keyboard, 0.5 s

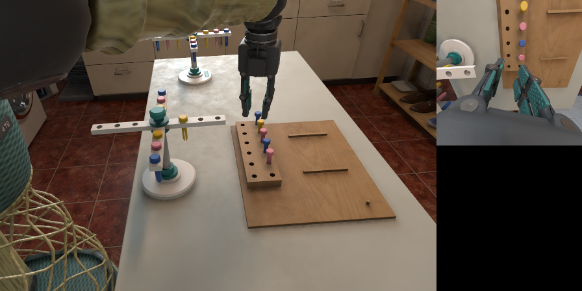R 78 363 607, 0 100 0, 97 0 -25, 30. Base. Camera 573, -2 62 79, 100 2 0

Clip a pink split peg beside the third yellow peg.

> d31 f57 w3 q15
